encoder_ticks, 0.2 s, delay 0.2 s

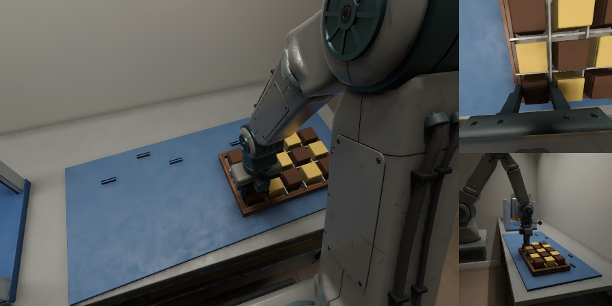R joints 12 26 8 134 -12 20 4, 412 -29 69, 0 -1 -100, 5 -100 1, 47. Torso joints 535. Base. Camera 130 134 696, 54 -18 -82, -31 -95 1
2184,2349,2143,3577,1911,2273,2096,47,535,0,0,2048

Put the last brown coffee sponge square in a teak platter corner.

2201,2306,2163,3575,1928,2318,2081,47,535,0,0,2048
